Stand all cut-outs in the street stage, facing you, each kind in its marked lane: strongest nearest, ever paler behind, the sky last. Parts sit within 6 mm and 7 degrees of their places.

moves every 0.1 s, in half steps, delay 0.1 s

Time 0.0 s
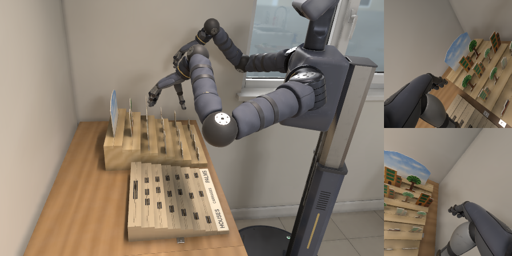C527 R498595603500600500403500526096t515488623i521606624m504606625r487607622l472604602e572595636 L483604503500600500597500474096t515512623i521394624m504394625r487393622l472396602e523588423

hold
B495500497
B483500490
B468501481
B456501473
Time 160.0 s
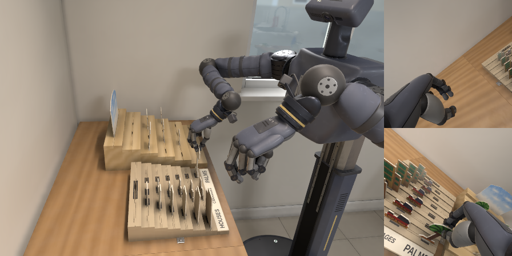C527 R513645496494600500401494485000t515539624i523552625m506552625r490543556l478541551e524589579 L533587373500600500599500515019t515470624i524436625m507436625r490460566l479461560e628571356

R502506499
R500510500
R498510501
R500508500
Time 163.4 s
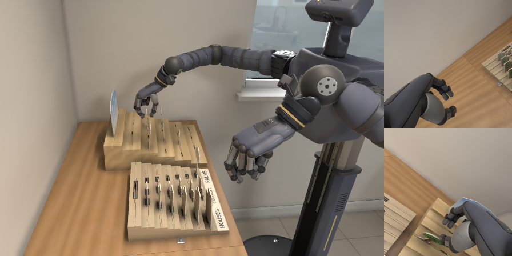C527 R460625521500600500401500484020t515529624i524564626m506564625r490540566l479539560e530576593 L533587373500600500599500515019t515470624i524436625m507436625r490460566l479461560e628571356

hold
hold
R513514503
R522528504
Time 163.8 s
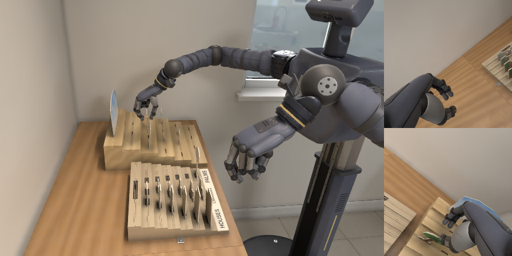C527 R460626521500600500401500484020t515529624i524564626m506564625r490540566l479539560e530577593 L533587373500600500599500515019t515470624i524436625m507436625r490460566l479461560e628571356

R518538504
R507540501t500504500i500495500m500496500
R500534500t500505500
R500526500t500505500i500494500m500495500
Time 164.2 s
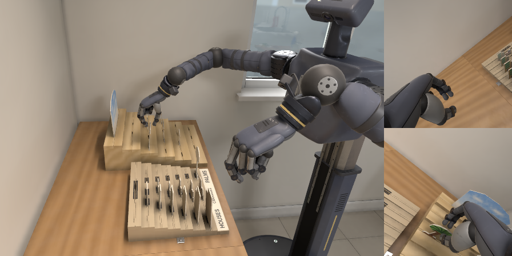C527 R463635522500600500401500484016t515531624i524561626m506562625r490540566l479539560e531580594 L533587373500600500599500515019t515470624i524436625m507436625r490460566l479461560e628571356

R500514500t500504500i500494500m500495500
Rt500504500i500494500m500495500
Rt500504500i500494500m500495500
Rt500504500i500495500m500495500
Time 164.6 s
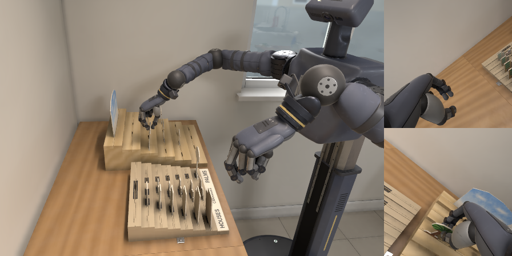C527 R463637522500600500401500484004t515537624i524554626m506556625r490540566l479539560e531581594 L533587373500600500599500515019t515470624i524436625m507436625r490460566l479461560e628571356

R500500500t500505500i500498499m500495500
Rt500506498i499496498m500498499l500500499
Rt501512495i498493497m500496497r500500497l500500498
Rt502518492i498492496m499494495l501500497
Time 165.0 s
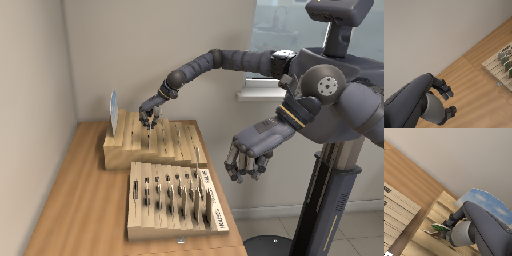C527 R463637522500600500401500484000t515537625i524551626m506552625r490540566l479539559e531581594 L533587373500600500599500515019t515470624i524436625m507436625r490460566l479461560e628571356

R502498499i498493497m499495497r500500497
R503480501i498494497r500500497l501501497
R502460499500498500500i498494497m500496498r500500497
R512448492i498493497r500500497l500500498e499476503
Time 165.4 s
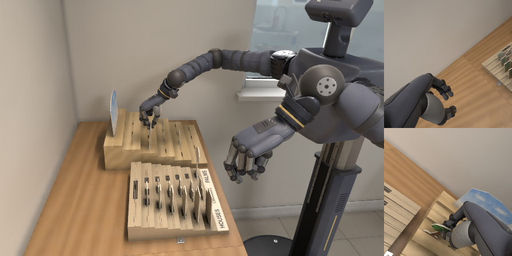C527 R463635522500600500401500484000t515538624i524550626m505551624r490540561l479539556e531581594 L533587373500600500599500515019t515470624i524436625m507436625r490460566l479461560e628571356

R527458482501500502500t502517494i498494497r500500497l500500498
R549476464
R570492447499500503500r500501498l500501498
R581504439
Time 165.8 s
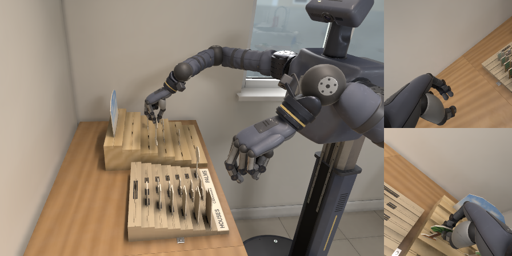C527 R471627516498600500401498484000t514538624i523550625m506553625r491540558l479540553e531577594 L533587373500600500599500515019t515470624i524436625m507436625r490460566l479461560e628571356

R584514435499500503500
R584522435500500504500i499495497r499501499l500501499e477514463
R585530437e474518453
R578536442499500503500e476522452
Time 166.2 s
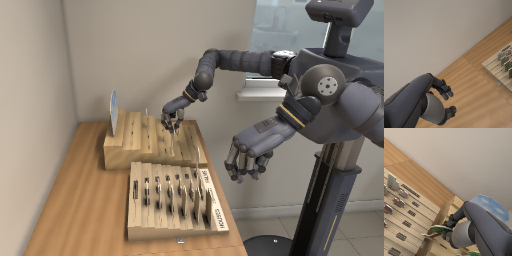C527 R489631502495600500401495484000t514538624i523550625m506553625r490541557l478541552e527580588 L533587373500600500599500515019t515470624i524436625m507436625r490460566l479461560e627571356

R569540450t503518493r500501499l500501499
R550542461
R534542474501500502500
R517540489
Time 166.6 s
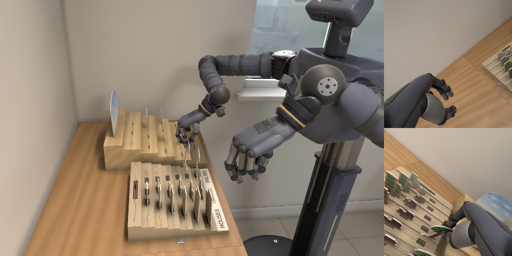C527 R503640492494600499401494484000t514538624i524549625m506553625r490542556l478542551e522586578 L533587373500600500599500515019t515470624i524436625m507436625r490460566l479461560e628571356

R504534498
R500520500
Rt504517494r500501500
hold
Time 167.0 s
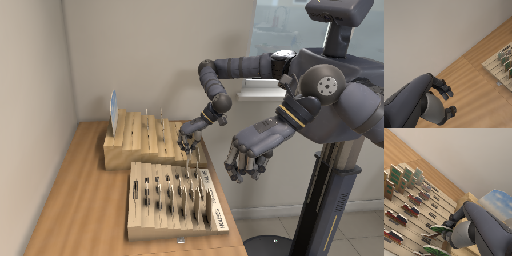C527 R504646491493600499401493484000t514538624i524550625m506553625r490542556l478542551e522590576 L533587373500600500599500515019t515470624i524436625m507436625r490460566l479461560e628571356

hold
R498500501499504498500
R498502501501514497500
R498504501504520496500
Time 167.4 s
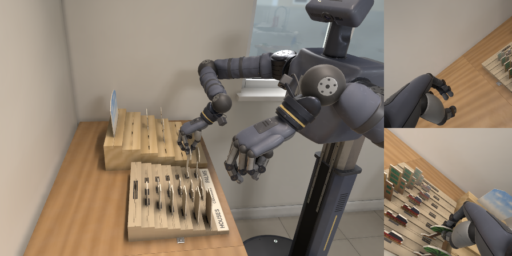C527 R504646491494600499401494487000t515538624i524550625m506553625r490543556l478542551e522590576 L533587373500600500599500515019t515470624i524436625m507436625r490460566l479461560e628571356

R497502499506522495500
R499504498504516496500
R500508500501508497500
R499510503e499498498
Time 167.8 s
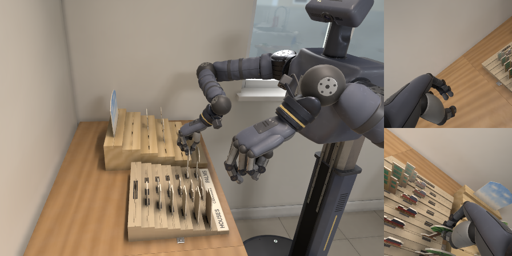C527 R504647491497600503400497500000t515538624i524550625m506553625r490543556l478542551e521592570 L533587372500600500599500515019t515470624i524436625m507436625r490460566l479461560e628571356

R499508503
R500508500
R500510500
R500510500
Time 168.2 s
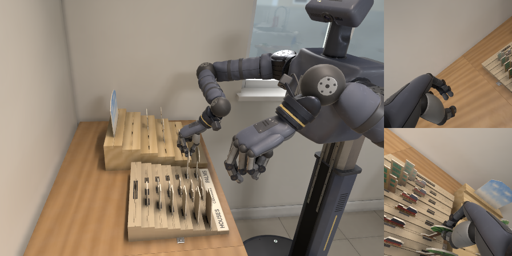C527 R504649491498600503400498501000t515538624i524550625m506553625r490543556l478542551e521592570 L533587373500600500599500515019t515470624i524436625m507436625r490460566l479461560e628571356

R500510500
Rt504518493
hold
R500502500
hold
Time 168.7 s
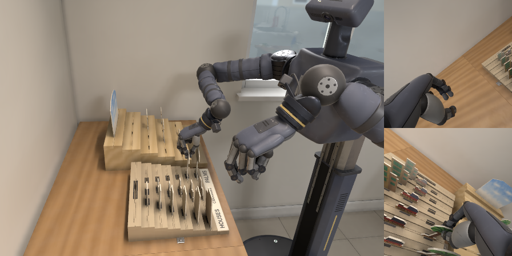C527 R503650491498600503400498501000t515538624i524550625m506553625r490543556l478542551e521593570 L533587373500600500599500515019t515470624i524436625m507436625r490460566l479461560e628571356

hold
R501504502t502509497i499498499m500497498
Rt501500500i500501500m500499500
R501502502t500499500i500502501m500502500
R500496500t500498500i501506502m500503501
R498478501t500497500m500504500
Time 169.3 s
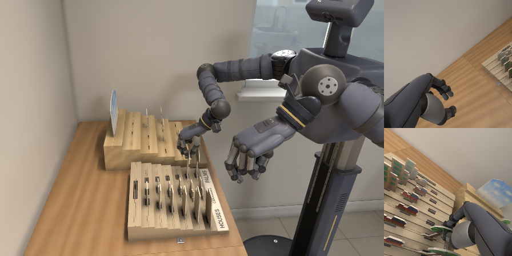C527 R504650491498600503400498501001t514536624i523550625m506553625r490543556l478542551e521593570 L533587373500600500599500515019t515470624i524436625m507436625r490460566l479461560e628571356

R498458501t500493500i500511500m500508500r500499502l500499501
R498446505500498500500i499507498m500508500r500500504l501497503
R494444514500494500500t501497500i500509499r500499503l500499504
R481448539499492498500i500505500r500498506l500499503e512460550
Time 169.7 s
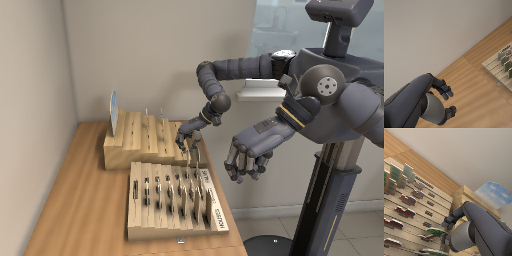C527 R503643492498600503400498500015t514530624i523559626m506561625r490542558l478541552e521590571 L533587373500600500599500515019t515470624i524436625m507436625r490460566l479461560e628571356

R469452563499494498500r500498505l501499505
R458458582497494499500m500501500r500499505
R454468591497494499500r500500502l501500504
R452474596499494498500r500500502l500500502
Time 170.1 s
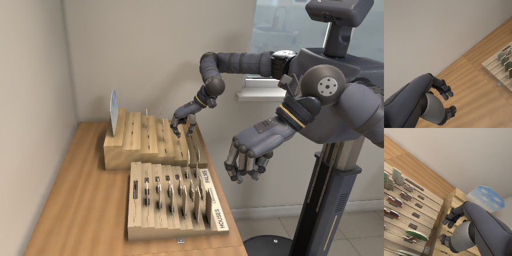C527 R498633501498600502400498496019t515530624i523564626m506564625r490540564l479539557e526582586 L533587372500600500599500515019t515470624i524436625m507436625r490460566l479461560e628571356

R450480597499494498500
R450484597500492500500e564478573
R450488597500494500500e561480563
R452494596497494499500e557484552
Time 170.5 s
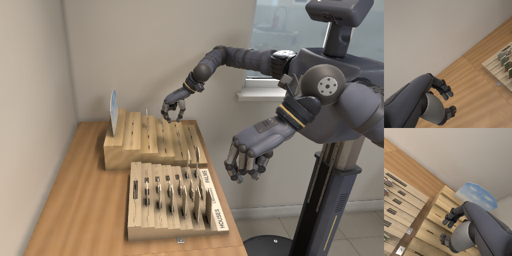C527 R488628522499600501400499490020t515530624i523564626m506564625r490540566l479539560e539578604 L533587373500600500599500515019t515470624i524436625m507436625r490460566l479461560e628571356

R456502590497494499500
R463510573500494500500
R472522552500496500500
R485530528500498500500
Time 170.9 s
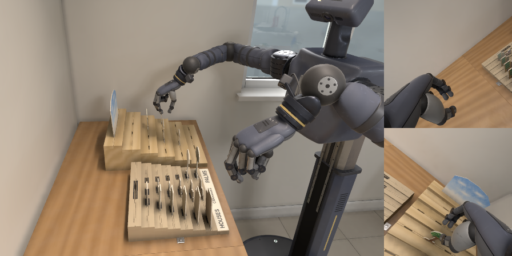C527 R477628544500600500401500485020t515530624i523564626m506564625r490540566l479539560e549575613 L533587373500600500599500515019t515470624i524436625m507436625r490460566l479461560e628571356

R495532512
R499522503
R500508500
hold
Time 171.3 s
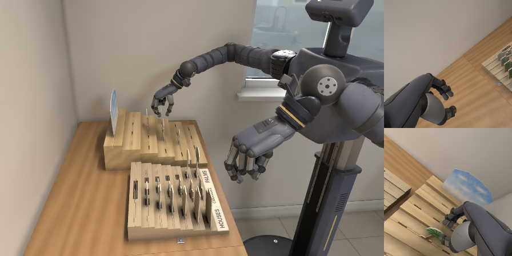C527 R475634548500600500401500484020t515530624i523564626m506564625r490540566l479539560e551576614 L533587373500600500599500515019t515470624i524436625m507436625r490460566l479461560e628571356

hold
R502514499
R502528499
R500538500
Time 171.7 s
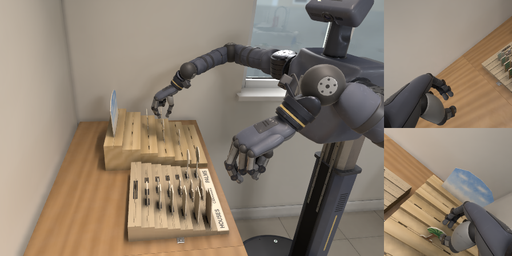C527 R475636548500600500401500484020t515530624i523564626m506564625r490540566l479539560e551577613 L533587373500600500599500515019t515470624i524436625m507436625r490460566l479461560e628571356

R500540500t500504500i500494499m500496500
R500536500t500505500i500493499
R500526500t500505500m500495500
Rt500505500i500496500m500495500
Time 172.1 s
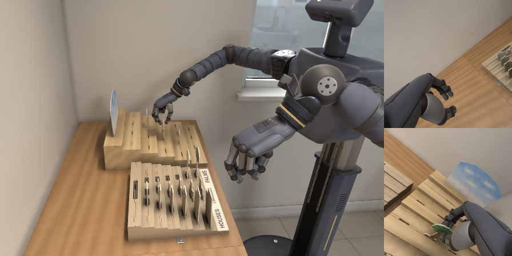C527 R475644548500600500401500484011t515533624i523558625m506561625r490540566l479539560e550579613 L533587373500600500599500515019t515470624i524436625m507436625r490460566l479461560e628571356

R500502500t500504500i500496500m500495500
Rt500505500i500496500m500495500
R500500500t500505500i500495500m500495500
Rt499500500i500497500m500495500
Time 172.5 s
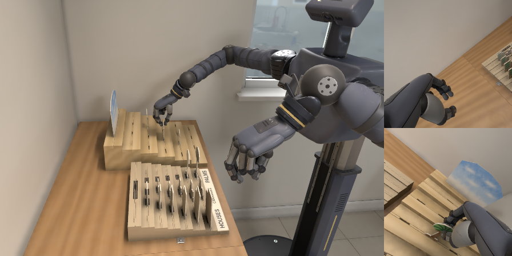C527 R475645548500600500401500484002t515538625i523554625m506556625r490540566l479539560e550579613 L533587373500600500599500515019t515470624i524436625m507436625r490460566l479461560e628571356

Rt500505498i499498499m500499499
Rt501512496i499496498m500497498r500500497l500501498
Rt502519493i498494497m499495496l501500497
R500496500m499494496r500500497l501500497
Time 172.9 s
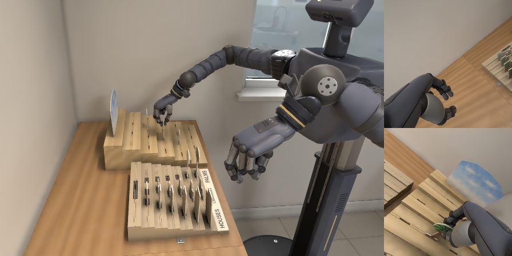C527 R475645547500600500401500484000t515539624i523553625m506554625r490540565l479539559e550579613 L533587373500600500599500515019t515470624i524436625m507436625r490460566l479461560e628571356

R500480500i498491496m499493496r500500497l501501497
R501460497r500500497l501500498
R505456488r500500497l500500498
R511460472501500502500r500500497l500500498
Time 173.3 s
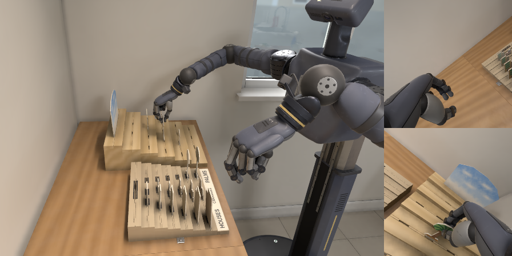C527 R475640547500600500401500484000t515540624i523553625m506554625r490540561l479540555e550578613 L533587373500600500599500515019t515470624i524436625m507436625r490460566l479461560e628571356

R518468442499500503500
R526478415499500503500r500501497l500501498e461502471
R533488401e446502456
R533496396501500502500
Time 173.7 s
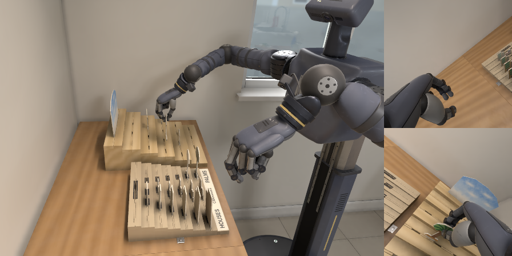C527 R479633533498600499401498484000t515540624i523553625m506554625r491541558l479540552e545578609 L533587373500600500599500515019t515470624i524436625m507436625r490460566l479461560e628571356

R534502395499500503500r499501499l500501499
R534506398499500503500
R534512398499500503500
R534516398499500503500r500502499
